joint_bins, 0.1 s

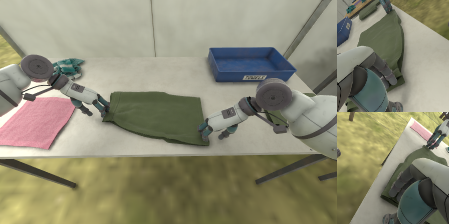R joints 59 63 -39 129 90 -70 -40, 493 -187 36, 1 0 -100, -1 100 0, 40, tips 22 27 153, 29 88 155, 6 88 155. L joints 80 70 -57 105 109 -69 -65, 616 335 37, 0 0 -100, -2 100 0, 41, tips 21 -27 153, 30 -88 155, 6 -90 155. Torso joints 393. Base. Head 0 52. Camera 226 0 536, 62 0 -78, 0 -100 0

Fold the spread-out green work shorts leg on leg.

129 128 129 129 129 127 129 88 128 128 128 129 128 128 128 128 128 129 128 129 128 128 127 129 88 128 128 128 128 128 128 128 128 128 128 128 128 128 128 128
